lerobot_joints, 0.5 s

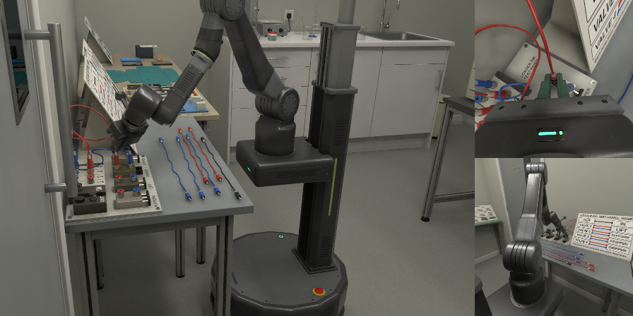R joints -28 45 91 -53 51 120, 620 95 66, 37 -51 -78, -81 -58 0, 11. Torso joints 364. Base. Camera 651 1490 590, -27 -89 -38, -96 28 4
{"j1.pos": -27.9, "j2.pos": 45.3, "j3.pos": 91.5, "j4.pos": -52.8, "j5.pos": 51.2, "j6.pos": 119.8, "grip.pos": 10, "t1.pos": 364.3, "forward.pos": 0.0, "left.pos": 0.0, "turn_left.pos": 0.0}

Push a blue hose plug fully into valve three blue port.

{"j1.pos": -28.5, "j2.pos": 44.6, "j3.pos": 91.3, "j4.pos": -51.7, "j5.pos": 52.2, "j6.pos": 119.0, "grip.pos": 21, "t1.pos": 364.5, "forward.pos": -0.1, "left.pos": 0.0, "turn_left.pos": 0.0}
